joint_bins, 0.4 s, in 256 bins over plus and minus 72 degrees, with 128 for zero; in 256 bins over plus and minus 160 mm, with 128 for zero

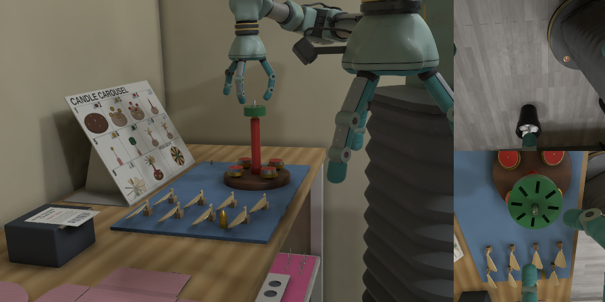R joints 87 82 -71 117 -131 131 48, 358 -445 241, 0 0 -100, -49 87 0, 105, tips 0 -91 139, 39 22 147, -39 22 147. L joints 93 64 -72 132 -123 131 -67, 347 289 255, 0 0 -100, 0 -100 0, 142, tips 0 82 147, 71 -41 147, -71 -41 147. Torso joints 427. Base. Camera 590 781 389, -13 -96 -23, -99 15 -4

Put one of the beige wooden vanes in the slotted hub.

115 104 129 128 123 117 206 196 128 123 126 128 128 128 128 128 128 128 128 128 128 128 128 128 255 128 128 128 128 128 128 128 128 128 128 128 128 128
